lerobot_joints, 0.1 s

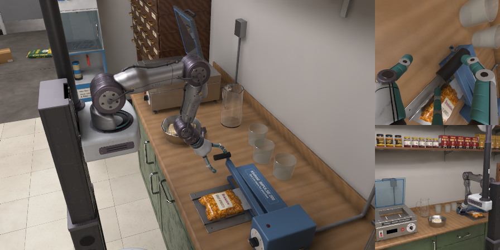R joints 0 76 123 -55 60, 445 -2 93, 59 -1 -81, 40 -87 30, 93, tips 0 -54 124, 45 26 125, -46 26 125. Torso joints 891. Camera 0 -934 939, 28 79 -55, 94 -33 0
{"j1.pos": 0.5, "j2.pos": 76.2, "j3.pos": 122.5, "j4.pos": -54.6, "j5.pos": 59.7, "grip.pos": 78, "thumb_x.pos": 0.0, "thumb_y.pos": -54.4, "thumb_z.pos": 124.1, "index_x.pos": 45.3, "index_y.pos": 26.2, "index_z.pos": 124.5, "middle_x.pos": -45.7, "middle_y.pos": 26.4, "middle_z.pos": 124.7, "t1.pos": 891.1}

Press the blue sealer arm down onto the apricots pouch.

{"j1.pos": 1.7, "j2.pos": 72.7, "j3.pos": 126.6, "j4.pos": -54.5, "j5.pos": 58.4, "grip.pos": 100, "thumb_x.pos": 0.0, "thumb_y.pos": -67.2, "thumb_z.pos": 123.5, "index_x.pos": 68.4, "index_y.pos": 39.7, "index_z.pos": 119.1, "middle_x.pos": -59.1, "middle_y.pos": 34.0, "middle_z.pos": 122.9, "t1.pos": 890.9}
